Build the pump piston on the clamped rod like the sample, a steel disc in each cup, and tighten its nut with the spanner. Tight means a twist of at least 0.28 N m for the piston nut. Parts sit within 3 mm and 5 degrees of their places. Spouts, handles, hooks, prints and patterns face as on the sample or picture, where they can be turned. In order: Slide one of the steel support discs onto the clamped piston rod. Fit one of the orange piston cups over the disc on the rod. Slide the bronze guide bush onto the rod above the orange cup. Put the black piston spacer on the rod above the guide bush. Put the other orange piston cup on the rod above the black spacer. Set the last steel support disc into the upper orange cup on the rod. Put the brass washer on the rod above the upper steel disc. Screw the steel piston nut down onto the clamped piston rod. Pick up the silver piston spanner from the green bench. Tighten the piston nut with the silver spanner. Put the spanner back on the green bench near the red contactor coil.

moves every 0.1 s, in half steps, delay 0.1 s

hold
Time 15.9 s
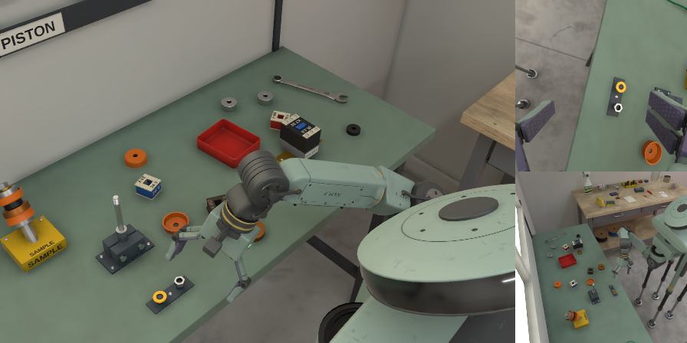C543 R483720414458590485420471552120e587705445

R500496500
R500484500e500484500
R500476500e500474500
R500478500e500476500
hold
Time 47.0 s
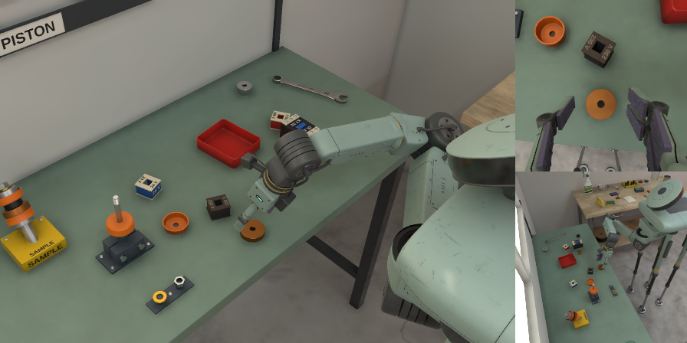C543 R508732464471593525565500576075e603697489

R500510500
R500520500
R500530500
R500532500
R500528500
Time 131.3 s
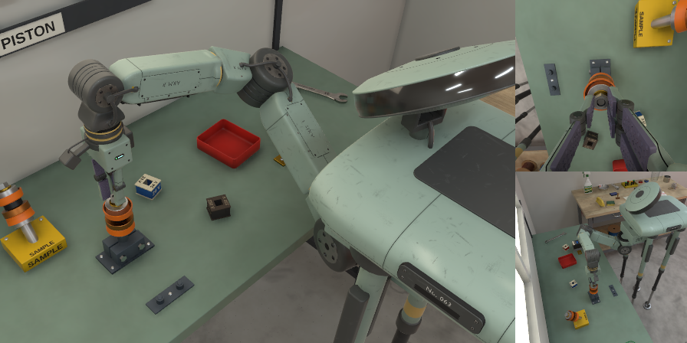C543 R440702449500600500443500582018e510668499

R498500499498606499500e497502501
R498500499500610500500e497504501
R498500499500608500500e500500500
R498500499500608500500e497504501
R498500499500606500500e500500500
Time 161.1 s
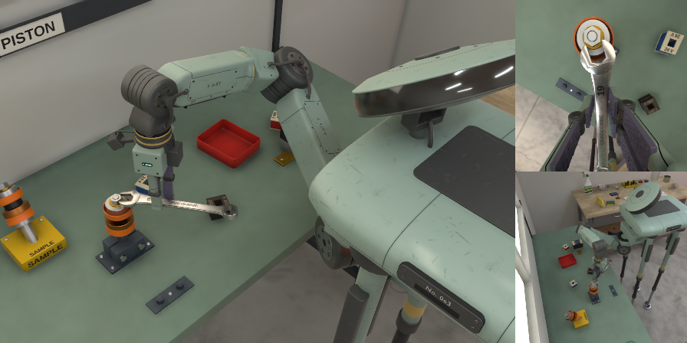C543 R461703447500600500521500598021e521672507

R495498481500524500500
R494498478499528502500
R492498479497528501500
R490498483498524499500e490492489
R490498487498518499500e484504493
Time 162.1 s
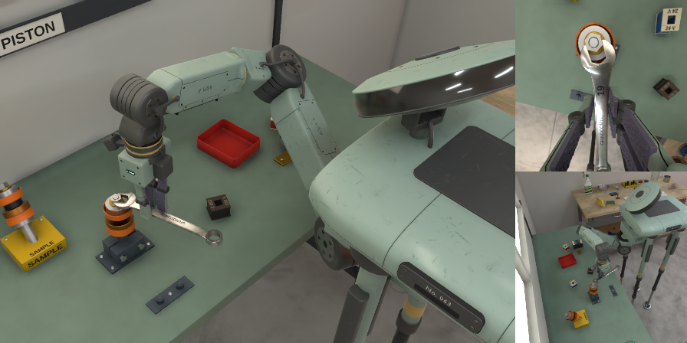C543 R458703441500600500550500586021e517670504

R493500501
R488500503
R486498503
R488498503
hold
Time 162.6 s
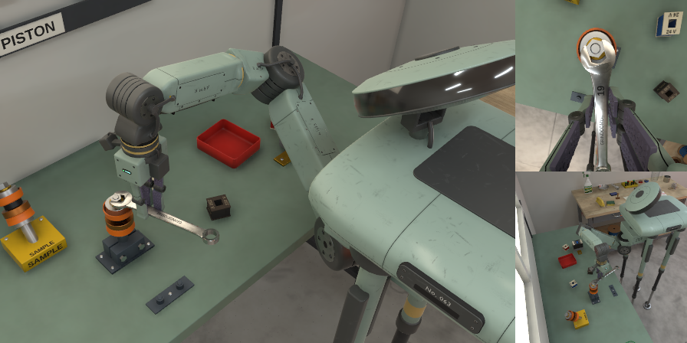C543 R456703442500600500550500587021e516670503

R496500500500502500500
R494500493500512500500
R492498488501524498500
R491498485498528499500e484500491
R491498485498530499500e476512494
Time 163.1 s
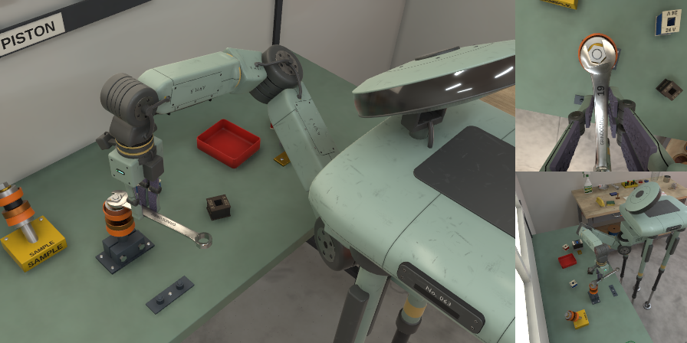C543 R454703441500600500557500582021e515668502

R489500486497530501500e484506493
R489500486497530501500e493492490
R488500488497532501500e494488489
R486500487498532499500e486500492
R485500489498532499500e479512493
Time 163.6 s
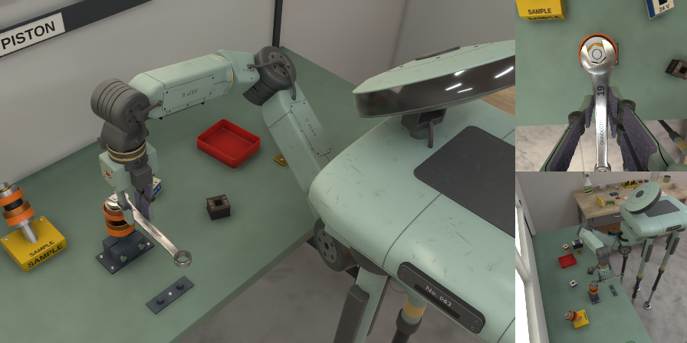C543 R451703437500600500577500563021e511667499

R485498489498532499500e484506493
R486500492497528501500e492496492
R490500493499524502500e497492492
R493500497e498494495
hold
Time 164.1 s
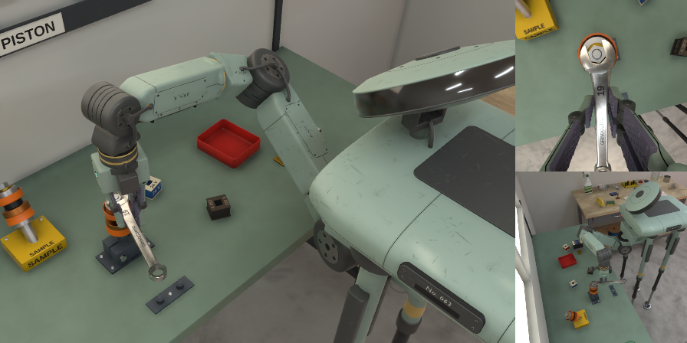C543 R448703435500600500590500543021e508668497

hold
hold
R502498501500498500500
R504498502500492500500
R507490499500490500500
R509482495
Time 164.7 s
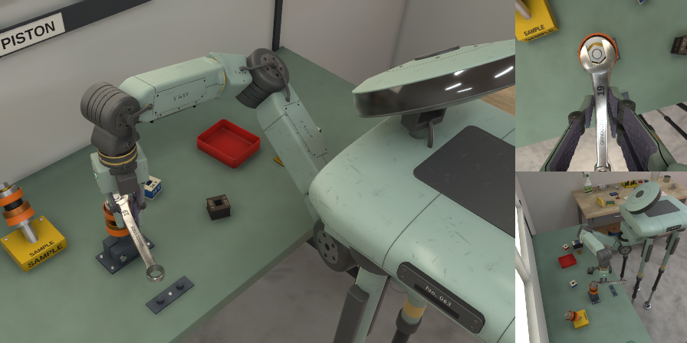C543 R449703435500600500589500545021e508668497

R508470492
R507464494
R510470502498502499500
R512480512500506500500
R518494528500514500500
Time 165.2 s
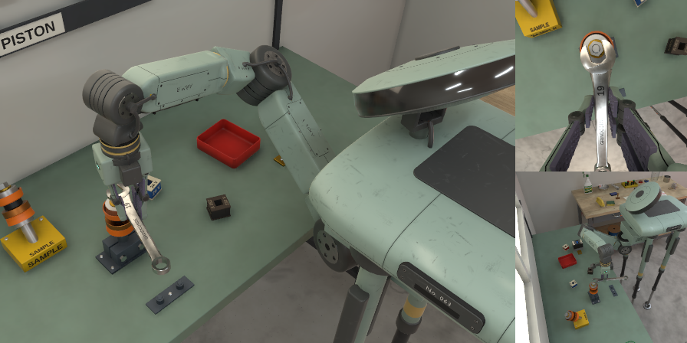C543 R451695434500600500589500545021e510664496

R527504542500520500500
R540510563498528499500e560512542
R551512579498534499500e577516549
R556514588501538498500e588516547
R557514588501538498500e591516542
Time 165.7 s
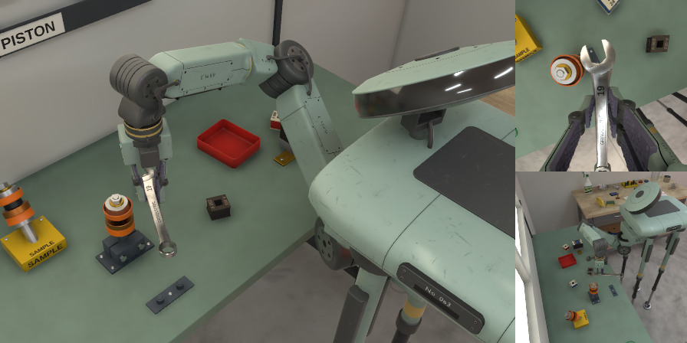C543 R461697450499600499597501523021e528667507

R557516588501538498500e593518536
R557516588501538498500e594520530
R557516588501538498500
R556514586501538498500
R555514585501538498500
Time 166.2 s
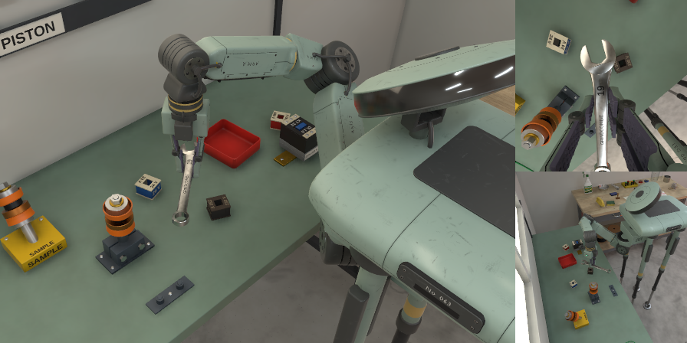C543 R477702474500600500599500487021e554673514

R556514588500538500500e586526507
R555514585500536500500e579528504
R556516588501538498500e578524497
R556516588501538498500e584504482
R556514588500538500500e585488470
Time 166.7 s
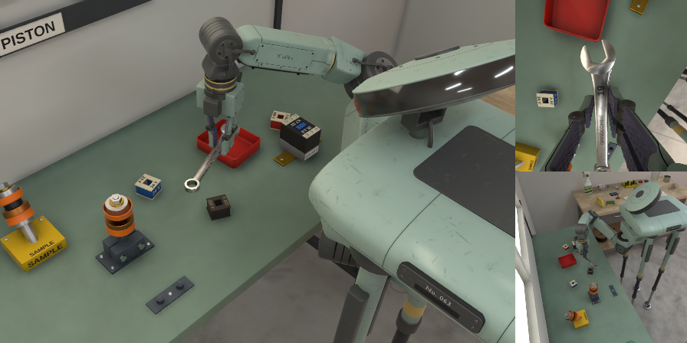C543 R492706497500600500588500453021e576678514

R557514588500538500500
R556514586500538500500
R556516588501538498500
R556514588503538499500
R555514585503538499500
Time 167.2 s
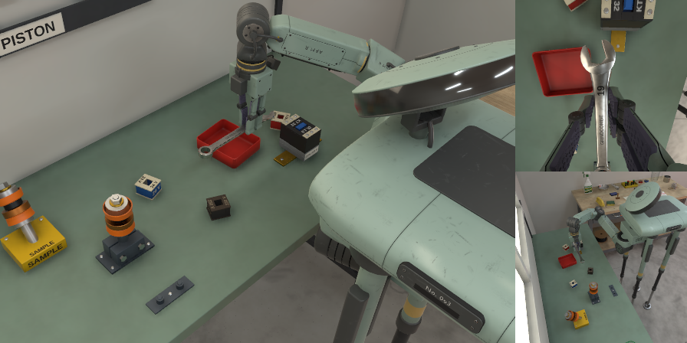C543 R506710518500600499568499427021e590679508

R556516586500538500500e531516489
R556516586500538500500e525518493
R556516588500538500500
R556514588503538499500
R552514586503538499500
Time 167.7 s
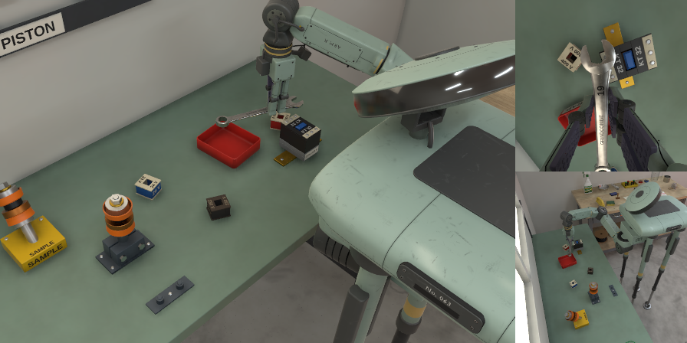C543 R523715544500600499535499406021e599683505

R552514586502538501500
R554516587500538500500
R556516588501538498500
R556516588503538499500
R554516587503538499500
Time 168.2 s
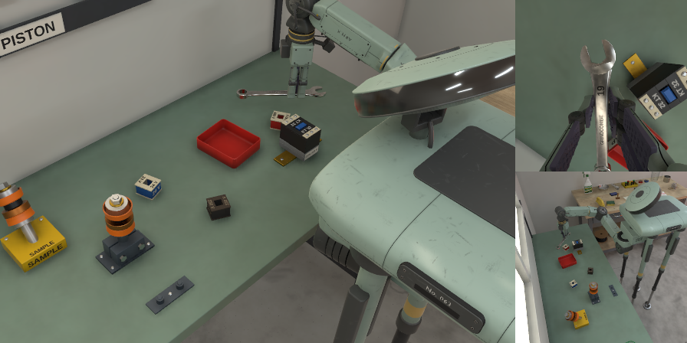C543 R538719568501600499499499400021e598684506

R552516586502536501500
R551516588502536501500
R547514582503536499500
R537510564501532498500
R526508546503526499500
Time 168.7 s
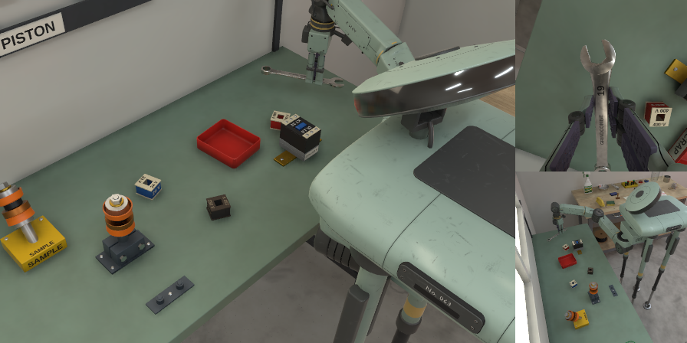C543 R552724588500600499468499405021e591686511

R516510533503518499500
R511518525503510499500
R509542519500504500500
R508564517
R504566511
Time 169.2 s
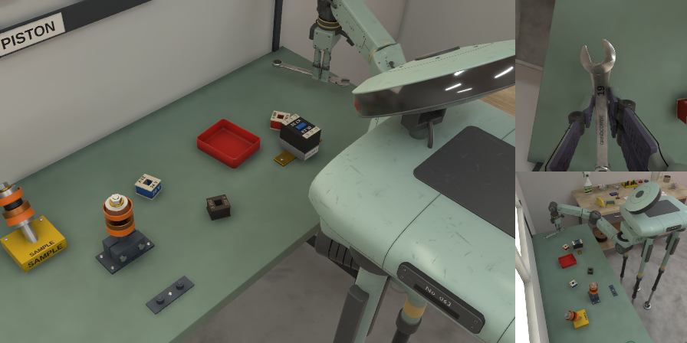C543 R558729597501600499454500411021e586689515

R501552503
R500534500502500501500
R498522499
R500510500
R500504500500500500519
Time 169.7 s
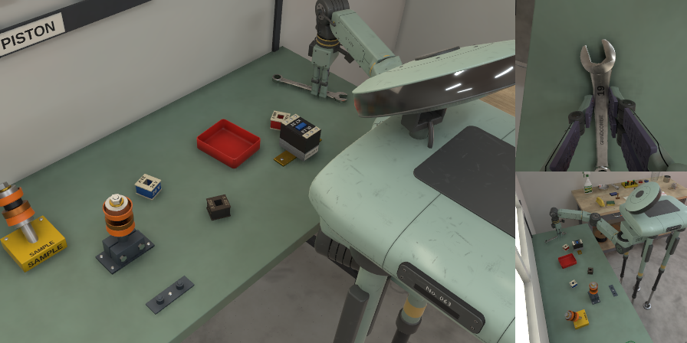C543 R558743599500600500454500411021e589695515

hold
hold
hold
hold
hold
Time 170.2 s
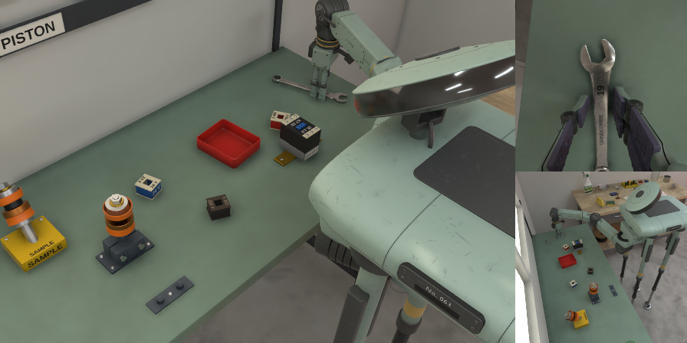C543 R558743598500600500454500411040e589695515

hold
hold
R500490500500500500520
R501476498
R500452489
R499436478e508476491
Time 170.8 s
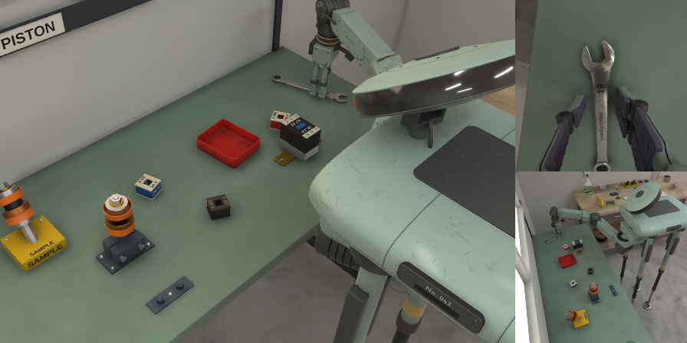C543 R558737598500600500454500411051e589693514

R500426461
R498422445
R500424435
R499426432
R499434438
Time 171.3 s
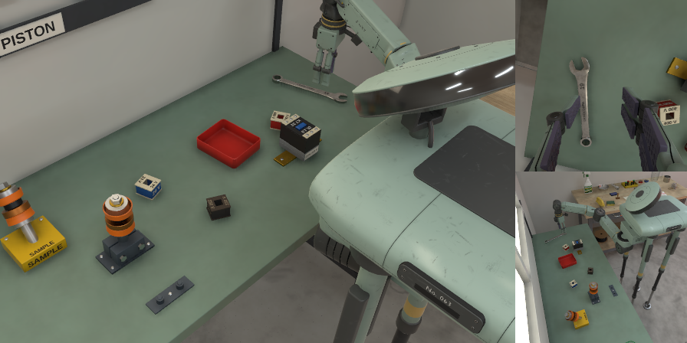C543 R558719585501600500454501411060e596685509

R498442445
R499460462
R500474476
R500490489
hold
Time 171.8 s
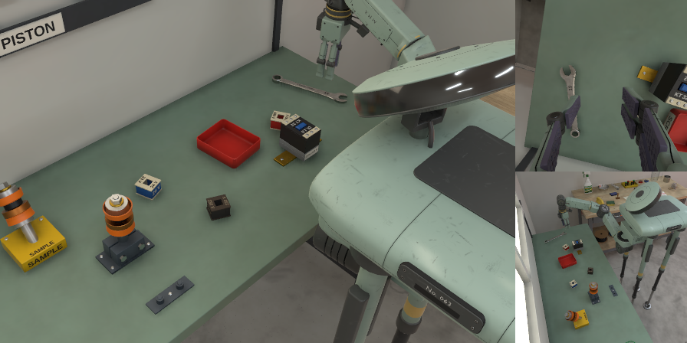C543 R558708574500600500454500411060e601678502

hold
hold
hold
hold
hold
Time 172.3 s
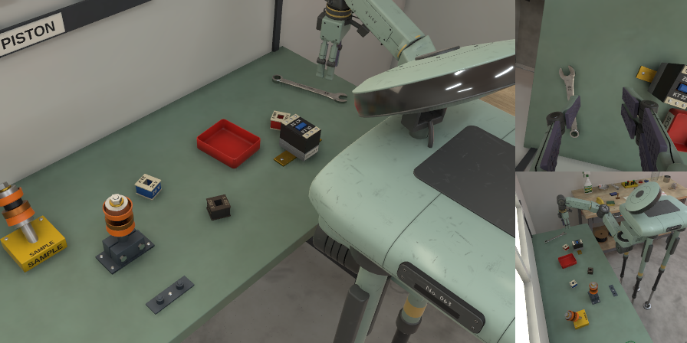C543 R558708574500600500454500411060e601678502

hold
hold
